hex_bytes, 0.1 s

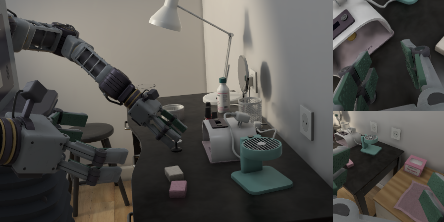R -121 253 708, 71 32 62, 57 24 -78, 112. L -10 464 1355, 71 68 -16, -33 12 -94, 50. Camera 547, -2 28 96, 100 7 0

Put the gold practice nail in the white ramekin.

80080080080080080000281B8157FF72B8208168D1
